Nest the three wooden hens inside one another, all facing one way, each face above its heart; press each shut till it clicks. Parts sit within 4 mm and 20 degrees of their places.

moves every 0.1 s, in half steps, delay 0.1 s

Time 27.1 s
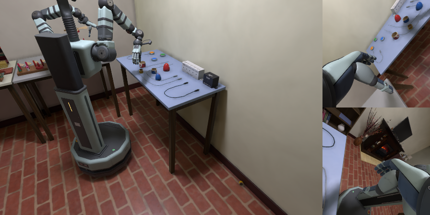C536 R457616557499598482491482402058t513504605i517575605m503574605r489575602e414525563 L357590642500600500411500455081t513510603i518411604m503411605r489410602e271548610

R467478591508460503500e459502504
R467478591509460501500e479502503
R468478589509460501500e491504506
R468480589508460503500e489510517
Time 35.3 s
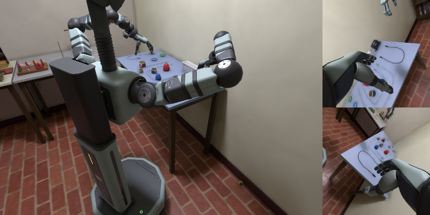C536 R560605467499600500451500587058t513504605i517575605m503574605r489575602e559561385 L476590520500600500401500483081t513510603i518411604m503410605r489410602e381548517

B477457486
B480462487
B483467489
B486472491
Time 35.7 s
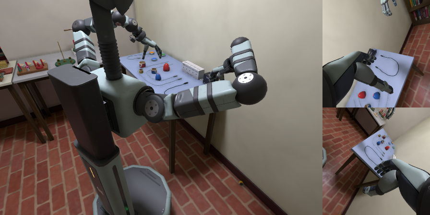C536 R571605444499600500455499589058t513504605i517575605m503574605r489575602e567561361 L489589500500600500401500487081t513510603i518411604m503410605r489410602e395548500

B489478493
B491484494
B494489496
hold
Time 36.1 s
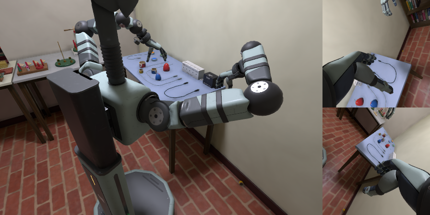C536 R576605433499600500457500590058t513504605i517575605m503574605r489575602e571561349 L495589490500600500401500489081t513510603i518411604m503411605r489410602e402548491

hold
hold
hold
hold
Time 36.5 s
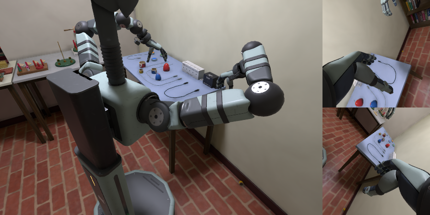C536 R576605433500600500457500590058t513504605i517575605m503574605r489575602e571561347 L495590490500600500401500489081t513510603i518411604m503411605r489410602e403548490

hold
Le501494496
Le496482483
Le493474474
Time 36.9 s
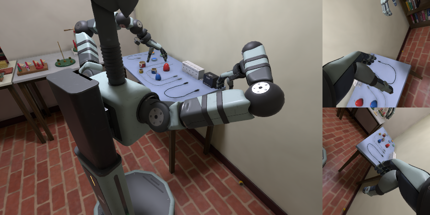C536 R576605432500600500457500590058t513504605i517575605m503574605r489575602e571561347 L495589490500600500401500489081t513510603i518411604m503410605r489410602e403547490

Le492470468
Le494468465
Le497468465
Le500468464
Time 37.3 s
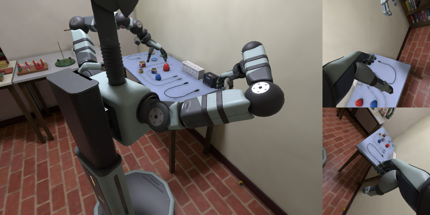C536 R576605432500600500457500590058t513504605i517575605m503574605r489575602e571561347 L495589490500600500401500489081t513510603i518411604m503410605r489410602e401541483

Le502468461
Le502476471
hold
hold
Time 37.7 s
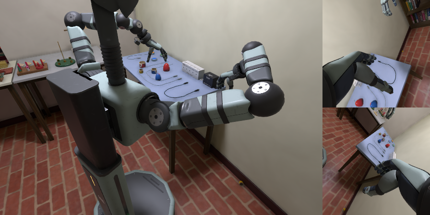C536 R576605432500600500457500590058t513504605i517575605m503574605r489575602e571561347 L495589490500600500401500489081t513510603i518411604m503410605r489410602e401535476

hold
hold
Re491484499
Re483470496
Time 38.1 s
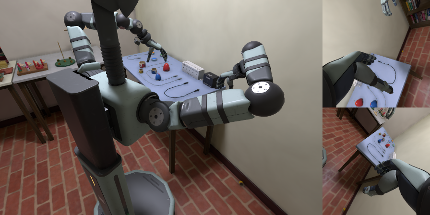C536 R576605432499600500457500590058t513504605i517575605m503574605r489575602e571561347 L495589490500600500401500489081t513510603i518411604m503410605r489410602e401535476

Re479464496
Re478464497
Re477464499
Re475462503
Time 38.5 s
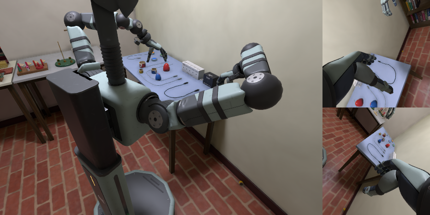C536 R576605432500600500457500590058t513504605i517575605m503574605r489575602e567555346 L495589490500600500401500489081t513510603i518411604m503410605r489410602e401535476

R498498499e475464505
Re474462507
Re474462511
hold
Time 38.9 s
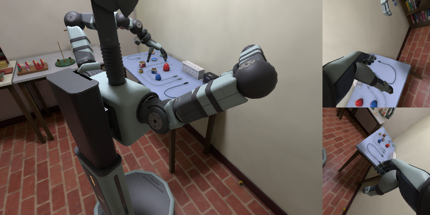C536 R576605432500600500457500590058t513504605i517575605m503574605r489575602e562547346 L495589490500600500401500489081t513510603i518411604m503410605r489410602e401535476

hold
hold
hold
B500498501
B502492502
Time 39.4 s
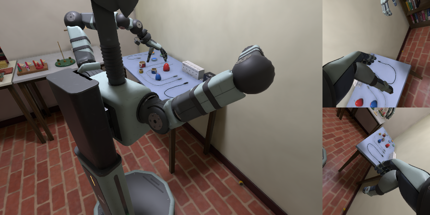C536 R576605432499600500457500590058t513504605i517575605m503574605r489575602e560544347 L495589490500600500401500489081t513510603i518411604m503410605r489410602e401535476

R499498497 B504483504
B505473507
B507464509
B509455511
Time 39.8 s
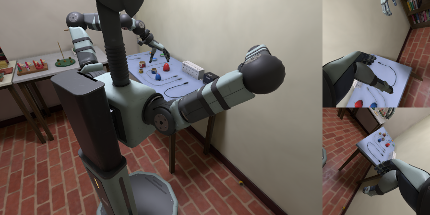C536 R583604431500600500455500590058t513504605i517575605m503574605r489575602e566544346 L500590487500600499401500487081t513510603i518411604m503411605r489410602e405535472

B510449513
B511443515
B512439516
B513435516
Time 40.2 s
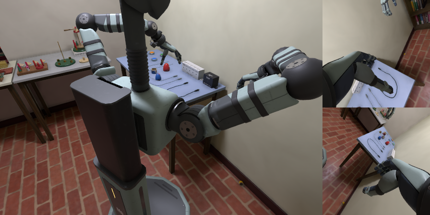C536 R601604425500600500452500588058t513504605i517575605m503574605r489575602e586544340 L517589479500600500401500484081t513510603i518411604m503411605r489410602e421535461

B514434517
B515432517
B514432517
B513435517
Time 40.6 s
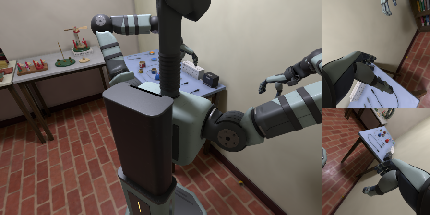C536 R625604420500600500448500585058t513504605i517575605m503574605r489575602e614544334 L538589469500600500402500479081t513510603i518411604m503410605r489410602e443535447

B513438516
B512443515
R494498501 B510448513
B509455512
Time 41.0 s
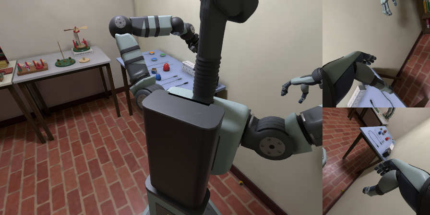C536 R647605416499600500444500583058t513504605i517575605m503574605r489575602e640544330 L558589461500600500403500474081t513510603i518411604m503410605r489410602e464535434

B507463509
B506471507
B504480505
B502489503
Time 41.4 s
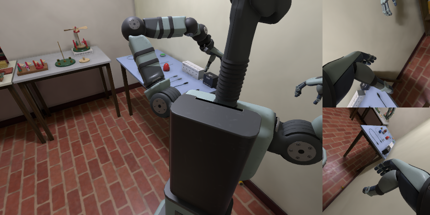C536 R660605414499600500442500581058t513504605i517575605m503574605r489575602e656544327 L570589456500600500404500472081t513510603i518411604m503410605r489410602e478535427

hold
hold
hold
hold
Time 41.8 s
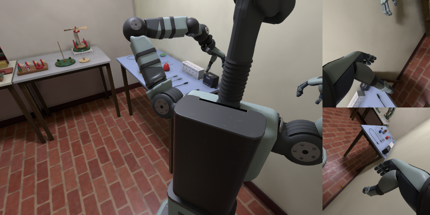C536 R660604414500600500441500581058t513504605i517575605m503574605r489575602e659544327 L570589456500600500404500471081t513510603i518411604m503410605r489410602e480535425

hold
hold
hold
hold
hold
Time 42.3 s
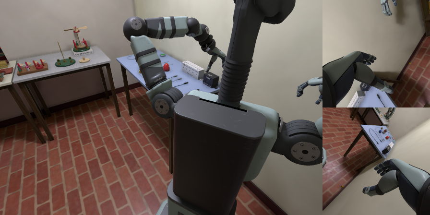C536 R661605414499600500442500581058t513504605i517575605m503574605r489575602e659544327 L571589456500600500404500472081t513510603i518411604m503410605r489410602e480535425

R498502499 L498502499
R498508499e501510503 L498508499e502510501
R498516499e501518503 L498516499e502518501
R498522499e499524502 L498522499e502524501
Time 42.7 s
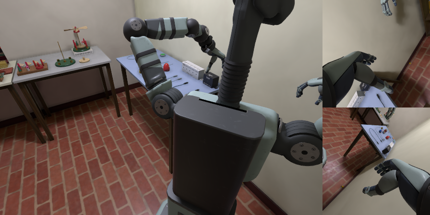C536 R661606414500600500442500581058t513504605i517575605m503574605r489575602e659545327 L570591456500600500404500472081t513510603i518411604m503411605r489410602e480536425

R498526499e501530503 L498528499e502530501
R498534499e501536503 L498534499e502536501
R498540499e501540503 L498540499e502540501
R498546499e501544503 L498546499e501544503
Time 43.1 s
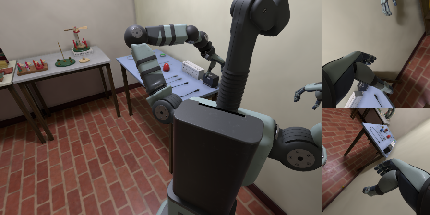C536 R661613414500600500442500581058t513504605i517575605m503574605r489575602e659551327 L571598456500600500404500472081t513510603i518411604m503411605r489410602e480542425

R497552498e503546502 L497552498e501546503
R498550496e503546502 L497550498e501546503
R499544497e501544503 L498546499e501544503
R498540499e501542503 L498542499e502544501
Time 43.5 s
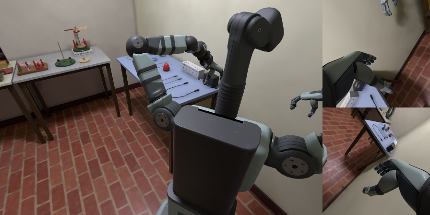C536 R661623414499600500442500581058t513504605i517575605m503574605r489575602e660560327 L570608456500600500404500472081t513510603i518411604m503410605r489410602e480551426

R498540499e501542503 L498540499e502542501
R498540499e501542503 L498540499e502542501
R498542499e501542503 L498540499e502542501
R498542499e501544503 L498542499e502542501
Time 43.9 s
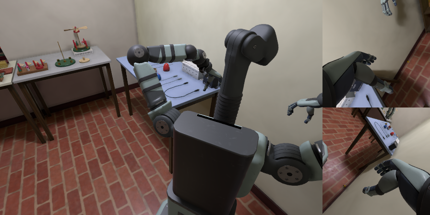C536 R661632414499600500442500581058t513504605i517575605m503574605r489575602e660569327 L570617456500600500404500472081t513510603i518411604m503410605r489410602e480560426

R498542499e501544503 L498542499e502542501
R498538499e499542502 L498540499e502542501
R498540499e499542502 L498540499e502542501
R498540499e499542502 L498540499e502542501
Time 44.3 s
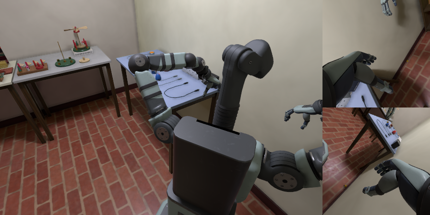C536 R661641414499600500441500581058t513504605i517575605m503574605r489575602e660578327 L570626456500600500404500472081t513510603i518411604m503410605r489410602e480569426

R498544499e501544503 L498544499e502542501
R498542499e501544503 L498544499e502544501
R498540499e501544503 L498540499e502544501
R498542499e501544503 L498542499e501544503
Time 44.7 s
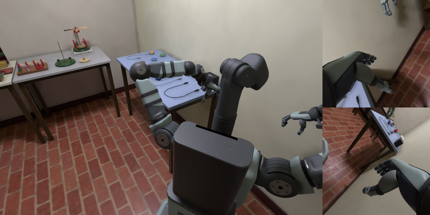C536 R661650414499600500442500581058t513504605i517575605m503574605r489575602e660587327 L570635456500600500404500472081t513510603i518411604m503411605r489410602e480578426

R498542499e502544501 L498544499e501544503
R498542499e501542503 L498542499e502542501
R498540499e499542502 L499540497e502542501
R499538497e499542502 L499538497e502542501
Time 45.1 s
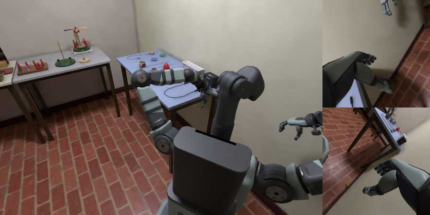C536 R661659414499600500442500581058t513504605i517575605m503574605r489575602e660597327 L570644456500600500404500472081t513510603i518411604m503410605r489410602e480587426

R499542497e502544501 L498544499e502544501
R498542499e501544503 L498542499e502544501
R498540499e501542503 L498540499e500542500
R498540499e501542503 L498540499e502542501
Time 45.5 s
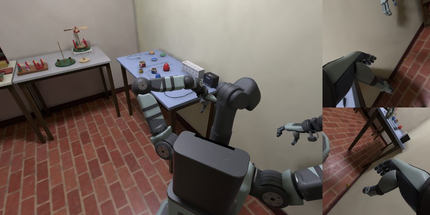C536 R661668414499600500442500581058t513504605i517575605m503574605r489575602e660606327 L571653456500600500404500472081t513510603i518411604m503410605r489410602e480596426

R498540499e501542503 L498540499e502542501
R498542499e501542503 L498542499e502542501
R498542499e501542503 L498542499e502542501
R498542499e501542503 L498542499e502542501
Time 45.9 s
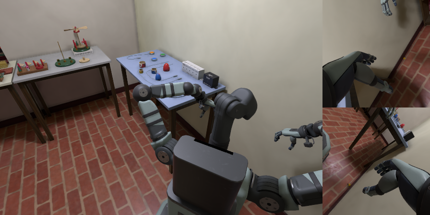C536 R661677414499600500442500581058t513504605i517575605m503574605r489575602e660614327 L570662456500600500404500472081t513510603i518411604m503410605r489410602e480605426

R498540499e501542503 L498542499e502542501
R498538499e499542502 L498540499e502542501
R498540499e499542502 L498540499e502542501
R498540499e501542503 L498540499e502542501
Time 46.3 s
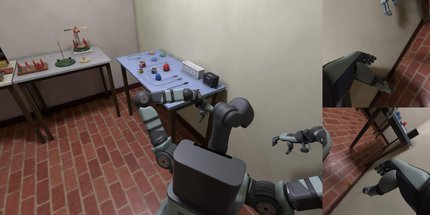C536 R661686414500600500442500581058t513504605i517575605m503574605r489575602e660623327 L570671456500600500404500472081t513510603i518411604m503410605r489410602e480614426

R500540500e501542503 L498540499e502542501
R500542500e501542503 L498542499e502542501
R498540499e499542502 L498540499e502542501
R498538499e500542500 L498538499e502542501
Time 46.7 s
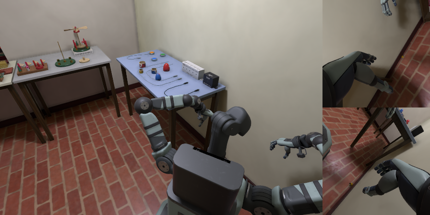C536 R661695414499600500442500581058t513504605i517575605m503574605r489575602e660632327 L570680456500600500404500472081t513510603i518411604m503410605r489410602e480623426

R498536499e500542500 L498536499e503542499
R498532499e497540501 L500532500e501540498
R498524499e497534501 L500526500e502534497
R498518499e499524502 L498520499e501524498
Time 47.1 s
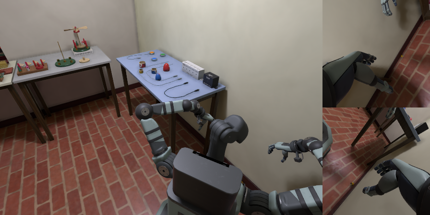C536 R661702414500600500442500581058t513504605i517575605m503574605r489575602e660641327 L570687456500600500404500471081t513510603i518411604m503410605r489410602e480631426

R500512500e501514503 L498512499e502514501
L498506499
hold
hold
R499502497 L498504499
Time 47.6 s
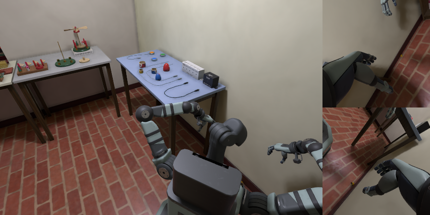C536 R661704414500600500442500581058t513504605i517575605m503574605r489575602e659644327 L570689456500600500404500471081t513510603i518411604m503410605r489410602e480635425

R499510497e502510501 L498510499e502510501
R498522499e502524501 L498522499e502522501
R498534499e501536503 L498534499e502536501
R498544499e501542503 L500546500e501542503
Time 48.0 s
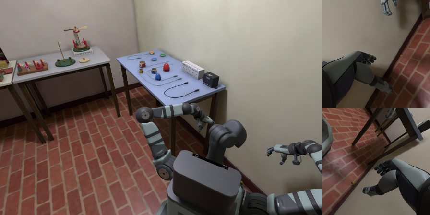C536 R661708414500600500442500581058t513504605i517575605m503574605r489575602e659646327 L570693456500600500404500471081t513510603i518411604m503410605r489410602e480637425

R498554499e502546504 L499554497e501546506
R498550499e502546504 L499550497e501544503
R500544500e501544503 L498542499e502544501
R500542500e501544503 L499542502e502544501
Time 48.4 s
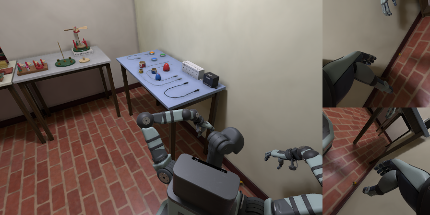C536 R661718414499600500441500581058t513504605i517575605m503574605r489575602e660655327 L570703456500600500404500472081t513510603i518411604m503410605r489410602e480646426

R498540499e499542502 L500540500e502542501
R498540499e500542500 L498542499e502542501
R498540499e502542501 L498542499e500542500
R498542499e502544501 L498544499e502542501
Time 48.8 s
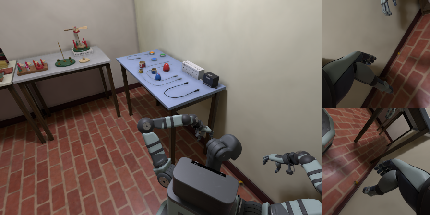C536 R661727414500600500442500581058t513504605i517575605m503574605r489575602e660664327 L570712456500600500404500472081t513510603i518411604m503411605r489410602e480655426

R500542500e501542503 L500542500e502542501
R500540500e499542502 L498540499e502542501
R498540499e499542502 L498540499e502542501
R498540499e500542500 L498538499e500542500
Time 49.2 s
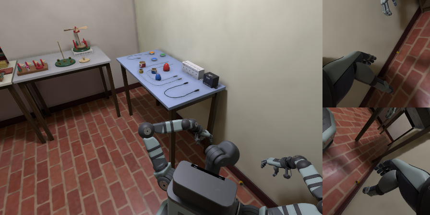C536 R661736414499600500442500581058t513504605i517575605m503574605r489575602e660673327 L570721456500600500404500472081t513510603i518411604m503410605r489410602e480664426

R500540500e500542500 L500538500e502542501
R500540500e499544502 L500540500e502544501
R498534499e497542501 L498536499e501544498
R498522499e497532501 L498524499e502534497
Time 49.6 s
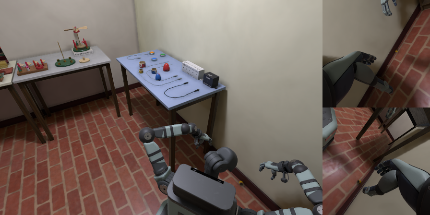C536 R661745414499600500442500581058t513504605i517575605m503574605r489575602e660682327 L570730456500600500404500471081t513510603i518411604m503411605r489410602e480673426

Re500518500
hold
R500500500
hold
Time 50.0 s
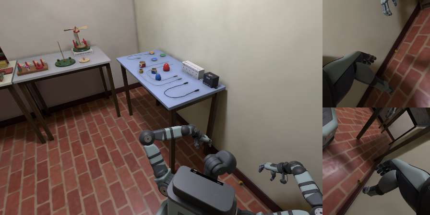C536 R661747414500600500442500581058t513504605i517575605m503574605r489575602e659687327 L570732456500600500404500471081t513510603i518411604m503411605r489410602e480677425

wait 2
Rt500499500i500501500m500498499
Rt500495500i499506500m501483494r500491499
Rt500490500i497511500m501469479r501472488
Rt500487499i496512499m502468465r502461468
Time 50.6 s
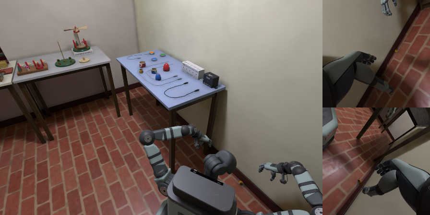C536 R661747414500600500442500581057t513503605i517577605m503570604r489573602e660687327 L570732456500600500404500471081t513510603i518411604m503411605r489410602e480677425

Rt500490498m502479465r502470458
Ri498503499r502486469
Rm500498491r501497486
Rm500500497r500499494
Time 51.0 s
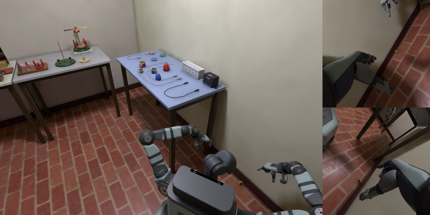C536 R661747414499600500442500581059t513490603i513588604m505537566r492534562e660687327 L570732456500600500404500471081t513510603i518411604m503410605r489410602e480677425

Rr500500496
Rr500501497
hold
hold
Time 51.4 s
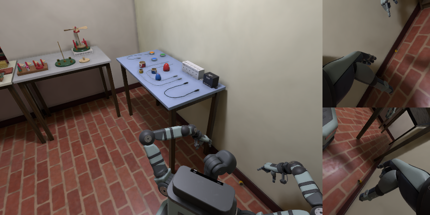C536 R661747414499600500442500581060t513489603i513589604m505537563r492534556e660687327 L570732456500600500404500471081t513510603i518411604m503411605r489410602e480677425

R498516506501510503500t500509502i500498501
R496534517501520506500t500512502i500494502
R496550524501530506500t500514501i500491501
R497552527501538506500t500513500i500489501
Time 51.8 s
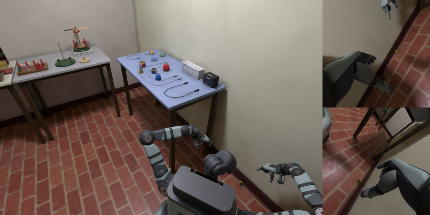C536 R660752416497600500449498586050t513498605i513585605m505537563r492534556e661688328 L570732456500600500404500471081t513510603i518411604m503411605r489410602e480677425

R498534518502548504500t500505500i500490500
R498512506502558501500t500504500i500491500
R498498499500566500500t500505500i500499500 L498500499
R499498497500568500500t500510499i500497500m500500498r500500498
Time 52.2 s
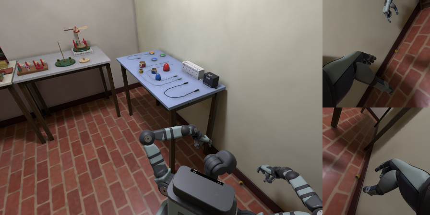C536 R660758419495600503485497599035t513507605i513572606m505537563r492534556e663691327 L570732456500600500404500472081t513510603i518411604m503411605r489410602e480677425

R498498499500570500500t500501500i500499500m500500499r499500500
R498498499500570500500i500497500r500500501
R498498499500572500500t500500501i500498500r500500501
R498498499500570500500t500498500m500500501
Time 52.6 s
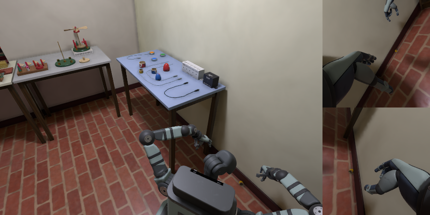C536 R660758419497600504534497594031t513510605i513571606m505537562r491534556e658685328 L570732456500600500404500471081t513510603i518411604m503410605r489410602e480677425

R500498500500568500500
R499502502500564500500
R497524512503554499500
R495546526507546500500
